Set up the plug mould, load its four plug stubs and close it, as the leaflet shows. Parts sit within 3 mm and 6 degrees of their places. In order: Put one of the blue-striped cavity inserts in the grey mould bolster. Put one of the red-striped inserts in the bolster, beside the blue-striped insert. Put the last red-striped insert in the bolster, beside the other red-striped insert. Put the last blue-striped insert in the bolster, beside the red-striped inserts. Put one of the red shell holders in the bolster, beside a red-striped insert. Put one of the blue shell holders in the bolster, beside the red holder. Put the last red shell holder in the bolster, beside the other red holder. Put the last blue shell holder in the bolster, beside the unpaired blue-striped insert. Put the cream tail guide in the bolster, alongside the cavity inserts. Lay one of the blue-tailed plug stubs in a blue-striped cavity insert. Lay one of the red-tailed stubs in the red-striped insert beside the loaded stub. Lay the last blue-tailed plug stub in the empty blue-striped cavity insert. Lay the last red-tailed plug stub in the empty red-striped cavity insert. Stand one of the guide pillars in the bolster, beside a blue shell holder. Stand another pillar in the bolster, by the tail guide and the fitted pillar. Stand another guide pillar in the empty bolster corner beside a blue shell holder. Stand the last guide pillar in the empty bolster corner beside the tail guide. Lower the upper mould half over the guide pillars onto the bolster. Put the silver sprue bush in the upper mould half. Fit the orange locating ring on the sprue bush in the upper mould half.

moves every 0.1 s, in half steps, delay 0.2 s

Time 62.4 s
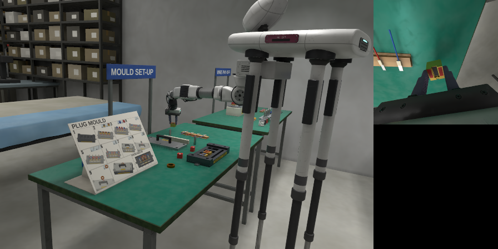C513 R479611754506597525403500525036e503541655

R545460429501540498500
R551478423499538497500
R552488422499538497500
R553498420498540499500
R551502419500540500500
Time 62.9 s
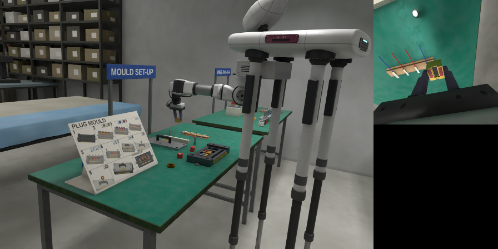C513 R490600737514597521417500556036e493533638

R551504419500540500500
R551502419501540498500
R551502419499540497500
R550504421498538499500
R550504421500538500500
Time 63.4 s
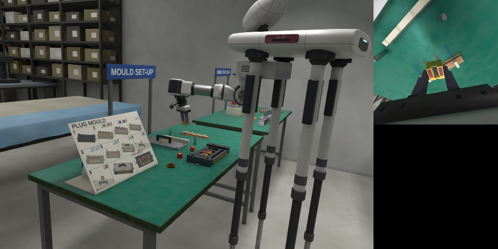C513 R503601716520597515442499582036e487531620

R551504419500540500500
R550504418499540497500
R550504418498540499500
R550504421500538500500
R550504421500540500500
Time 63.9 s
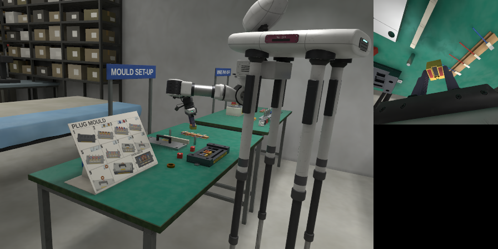C513 R516603695524597507474500596036e486531606

R550504418499540497500
R550504418498538499500
R549504420500538500500
R548502421500538500500
R542502427498536499500
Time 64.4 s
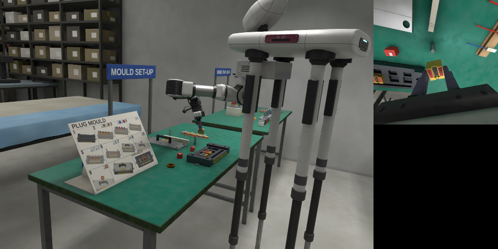C513 R529604674525597498508500600036e486530593

R538502437498532499500
R529502452498524499500
R520500468500516500500
R509498485
R503498495
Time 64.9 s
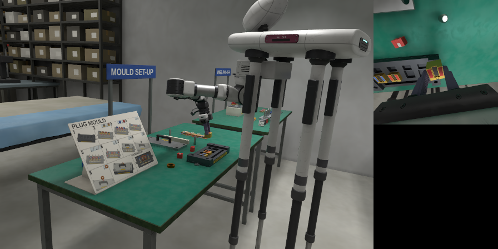C513 R539605658523597491535500594036e487529585

hold
hold
B497503500
B490510500
B480520501
B472528501
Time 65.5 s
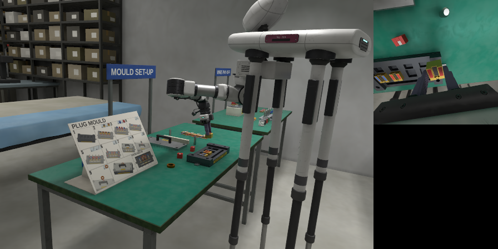C513 R540606656523597490537501593036e488529583

B467533501
B467532501
B471528501
B480519500
B491509500
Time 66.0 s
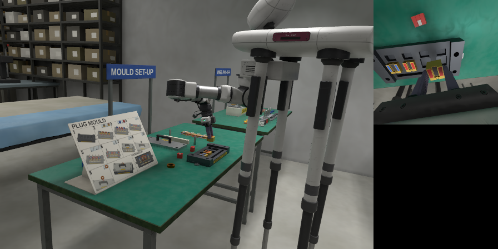C513 R541605635523597491537500593036e489529564

hold
hold
hold
hold
hold
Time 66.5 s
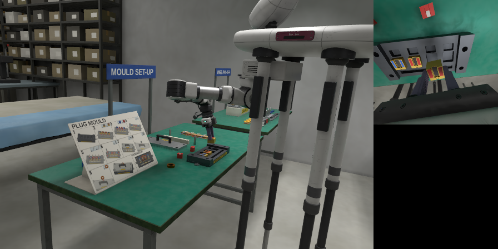C513 R541606630523597490537500593036e490529556

hold
R498502492500506500500
R498508485500512500500
R498520485500516500500
R499528490500518500500
R499530495500512500500
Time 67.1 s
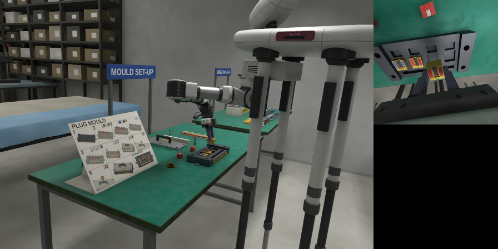C513 R541606628523597490540500592036e490529556

R501524498500506500500
R500514500
hold
hold
hold
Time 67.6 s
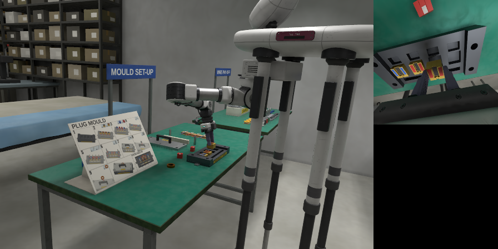C513 R541613627522597488548500587036e489532557

R504512500
R509524501499498497500
R507526500
R503520499
R500516500
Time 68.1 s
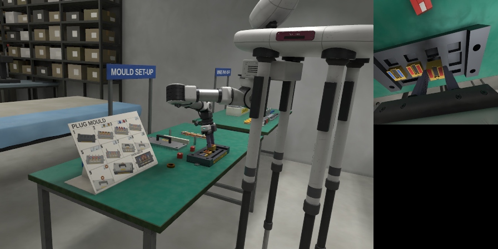C513 R542616627523597488548500588036e489534558

R500512500
R500510500
R500512500
R500510500
hold
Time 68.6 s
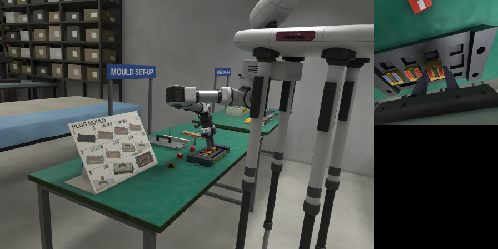C513 R542620627523597488548500588036e489536558

hold
R500512500
R500518500
R500524500
R500526500
R500526500
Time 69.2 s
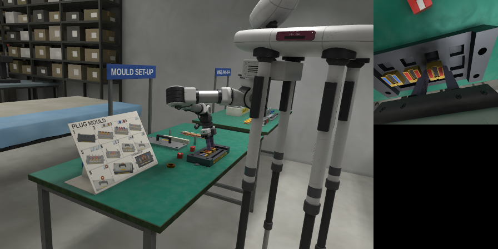C513 R542621627523596488548500588036e489537558

R501526498
R501526498
R500524500
R500510500500500500500
R500500500500500500510
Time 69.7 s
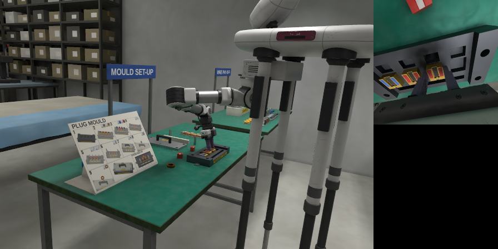C513 R542623627523597487548500588036e489538559

R500498500500500500508
hold
hold
hold
hold
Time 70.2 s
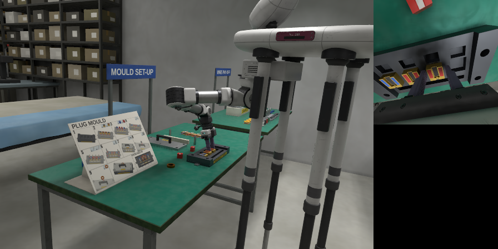C513 R542622627523597487548500588045e489538559

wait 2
R500482500
R495460501501498503520
R474444505503492507500
R448442508504488509500e507462465
R420456512505484510500
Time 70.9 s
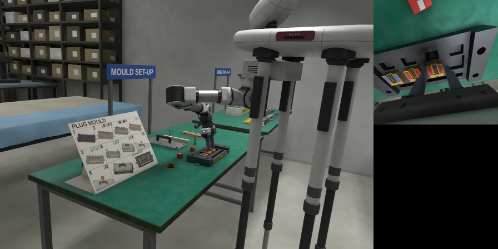C513 R542619627522597488547500588044e489535558

R401472517505484510500
R391486518504484512500
R388494519504482512500
R388498519504482512500
R388500519503482514500
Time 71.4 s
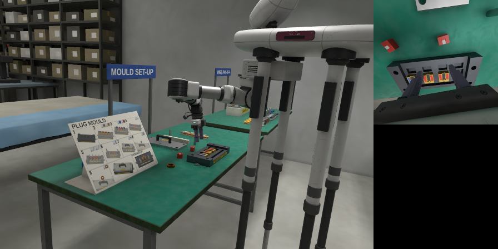C513 R521608630515599494536500593064e491527550

R388502519505484515500
R388502519505484515500
R389502517503482514500
R389502517501482514500
R386502518501482514500
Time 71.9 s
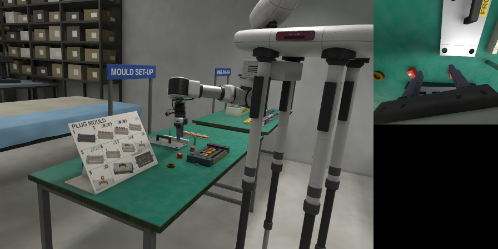C513 R492608635504600500520500598064e492526549

R386502518502482515500
R389502517502484515500
R389500517501484514500
R389502517501482514500
R387504516501482514500
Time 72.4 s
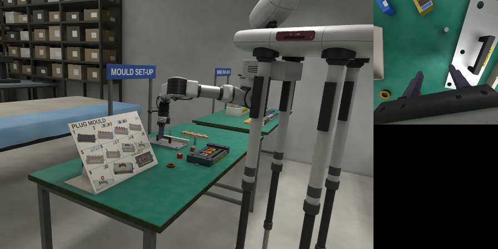C513 R463608639491600500505500600064e490526555

R388508514500482516500
R393514515498484515500
R407526514499486513500
R426536511498488511500
R456538506500490507500
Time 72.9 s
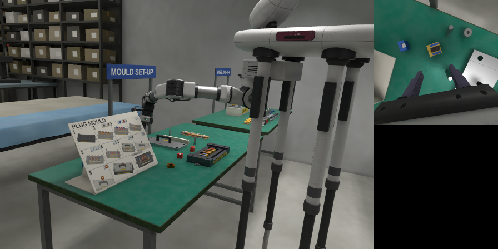C513 R434610643480598498489500599064e488530568

R482534503
R497522501501498503500
hold
hold
hold
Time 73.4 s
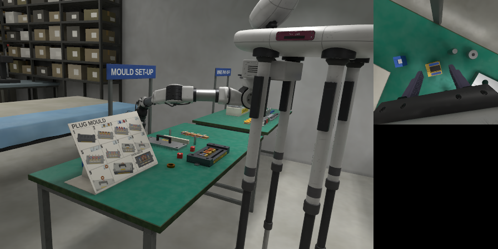C513 R423617644475597496482500598064e487536576

R498514492499498502500
R495528485
R498534487498498499500
R499528495
R502518501
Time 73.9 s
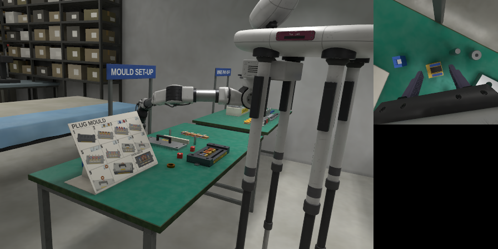C513 R423620643474596495481500598064e487538575

hold
hold
R500500500500500500460
R500500500500500500460
R500500500500500500460
hold
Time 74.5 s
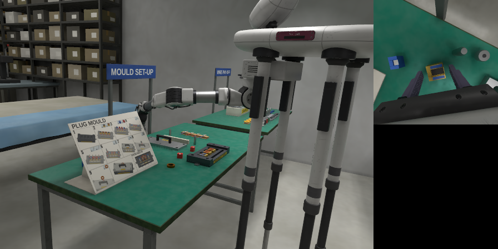C513 R423624642475597494480501598064e488540576

R500500500500500500460
R500500500500500500460
R500500500500500500490
R500500500502500501490
R500500500502500501490
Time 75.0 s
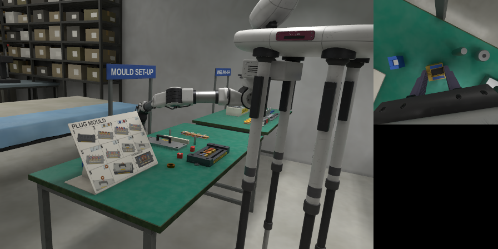C513 R423624642475597494480501598040e488540576

hold
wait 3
R498480499
R500458500500498500500
R512432500500492500500
R532418498500486500500e499456478
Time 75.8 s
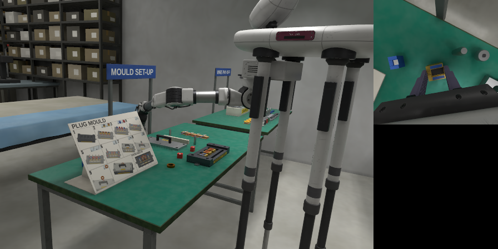C513 R423624642474597495481500598040e488539575

R559422499500482500500
R585440498500480500500
R603462497500480500500
R611478495500480500500
R614490494498478499500
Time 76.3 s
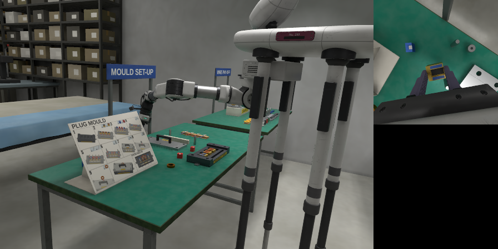C513 R434606642475596492469500595040e488528569

R613496496498478499500
R614498497501480498500
R614498497501480498500
R615498495500478500500
R616498498500478500500
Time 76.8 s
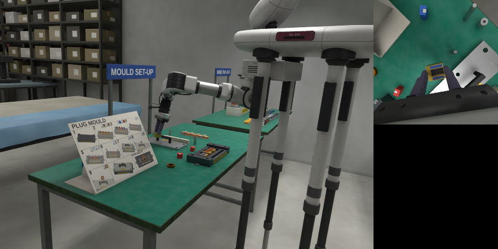C513 R463604641477596488452500588040e489521563

R614498497500480500500
R614498497499480497500
R614498497498478499500e496504526
R614498497500478500500e496508533
R614498497500480500500e496508537
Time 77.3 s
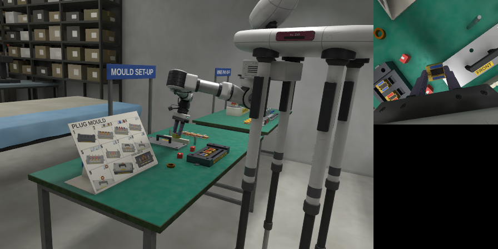C513 R492604640480597484437500577040e489519566

R614498497501480498500
R614498497498480499500
R613500496498478499500
R613506496500478500500
R610512496501480498500
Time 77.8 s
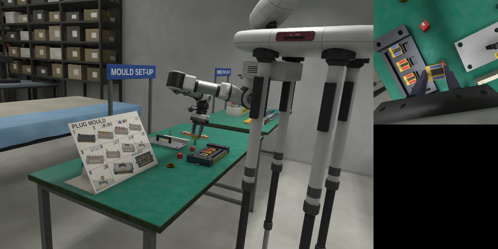C513 R521604639483597480423500564040e489521577

R595524497500482500500
R575534496500484500500
R543538498500490500500
R517534499
R503520499500498500500
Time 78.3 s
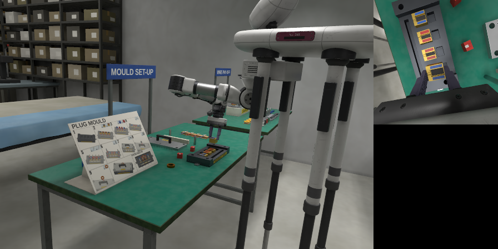C513 R547609639486596478413499550040e490527595

hold
hold
hold
hold
R498510503501500498500
R499522506e498520499
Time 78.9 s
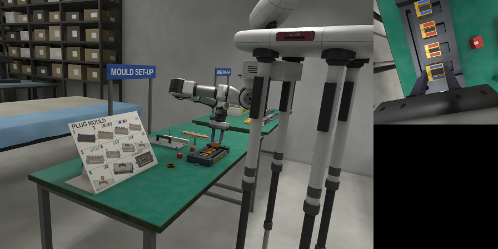C513 R549614639487597477412500548040e490530598

R500524504
R499518502
R500514500
R500510500
R500510500
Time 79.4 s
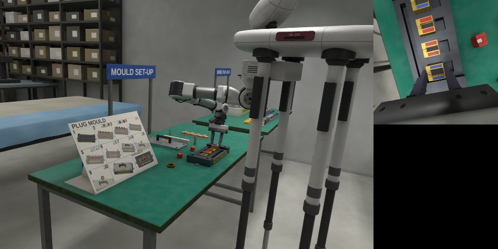C513 R549619639488597478412500548040e490534598

R500514500
hold
R500510500
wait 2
R500514500
R500520500
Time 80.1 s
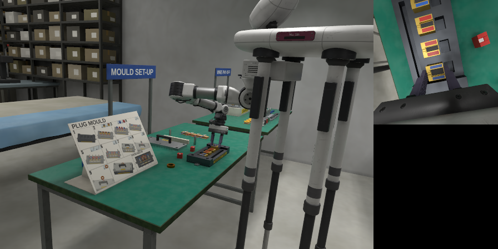C513 R549620639487597477412500548040e490534598

R500524500
R500528500
R500532500
R500532500
R500528500
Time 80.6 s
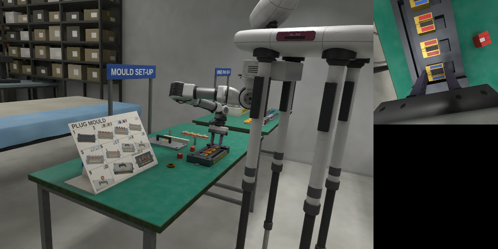C513 R549621639487597477412500548040e491535599

R500522500
R500510500
R500500500501500498510
R500498500501500498508
hold
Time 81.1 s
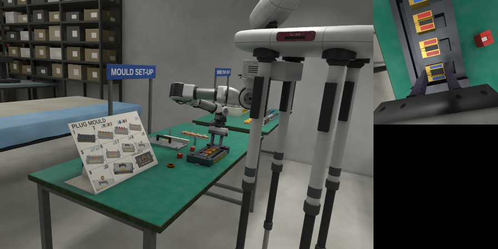C513 R549623639487597477412500548040e491536599

R500498500
hold
hold
hold
hold
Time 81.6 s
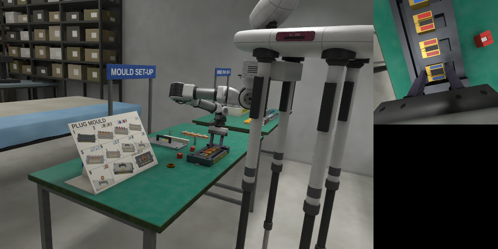C513 R549622639487597478412500548048e491536599

R500484500501502498500
R499468502501506498506
R492464502505514496500
R484470504509524494500
R475476506511530493500
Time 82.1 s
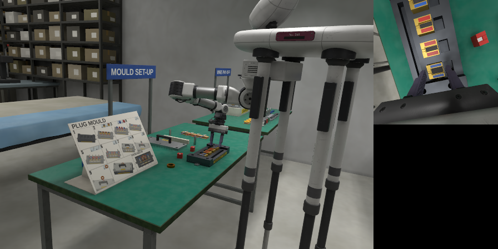C513 R549618640488597479414500551048e490534598

R468482506511534493500
R464486509511534490500
R463490508511536490500
R463494508509536489500
R463496508510534487500e499504436
